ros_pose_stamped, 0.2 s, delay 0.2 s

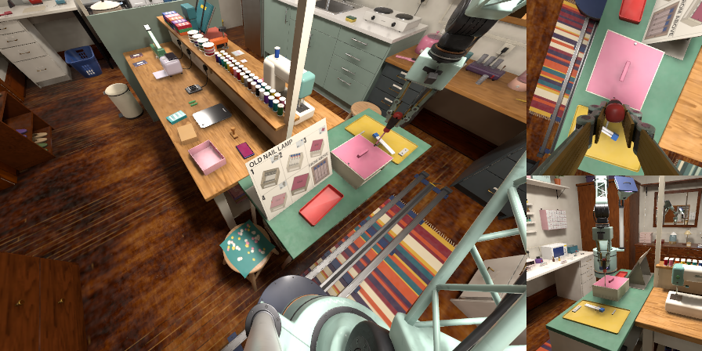R 860 60 1070, -1 0 -100, 21 98 0, 31. Base. Camera 41 245 1565, 48 27 -84, 50 -87 0
pose: {position: {x: 0.8604, y: 0.0598, z: 1.0704}, orientation: {x: -0.107, y: -0.994, z: 0.000, w: 0.003}}
gripper: {position: 0.0315}
base: {forward: 0.0000, left: 0.0000, turn_left: 0.000}

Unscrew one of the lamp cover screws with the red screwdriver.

pose: {position: {x: 0.8612, y: 0.0617, z: 1.0740}, orientation: {x: -0.386, y: -0.922, z: 0.000, w: 0.000}}
gripper: {position: 0.0000}
